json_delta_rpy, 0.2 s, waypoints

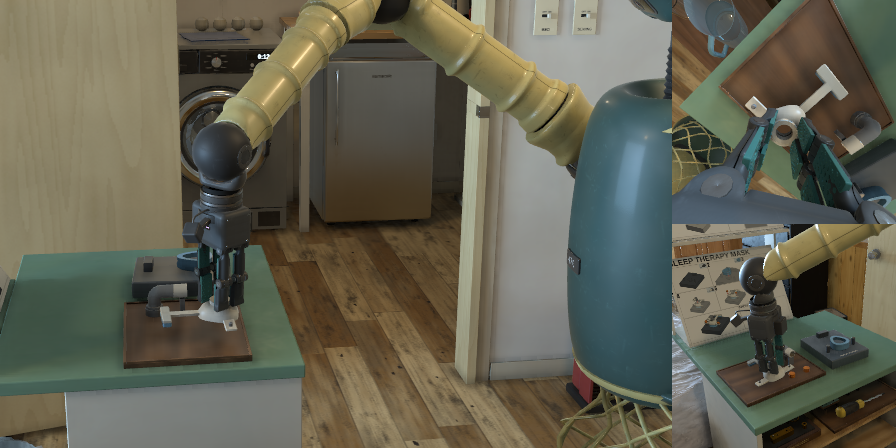R 781 55 77, 2 -10 -99, 59 -80 10, 29. Camera 793 1699 683, -11 -95 -29, -99 11 1

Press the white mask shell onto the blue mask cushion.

{"arm": {"position": {"x": -0.2, "y": -4.3, "z": 19.7}, "rotation": {"roll": 0.5, "pitch": -0.2, "yaw": -0.5}, "grip": 0.00}}
